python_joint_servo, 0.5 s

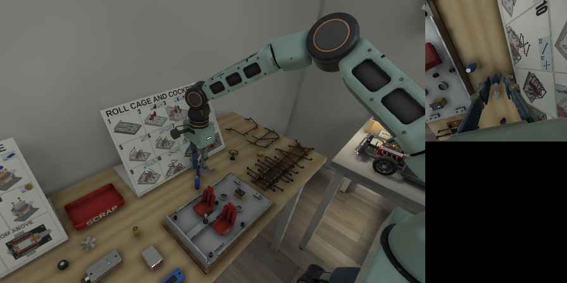R joints 17 59 36 77 -37 55 -62, 625 43 45, 0 0 -100, 100 -3 0, 32. Torso joints 344. Base. Camera 170 442 596, 57 -58 -59, -69 -72 4
arm.servo_j([0.295, 1.028, 0.620, 1.349, -0.644, 0.968, -1.084])
arm.gripper.move(0.032)
torso.move(0.344)
base.move(0.000, 0.000, 0.000)

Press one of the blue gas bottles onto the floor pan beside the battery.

arm.servo_j([0.295, 1.029, 0.618, 1.350, -0.646, 0.965, -1.083])
arm.gripper.move(0.000)
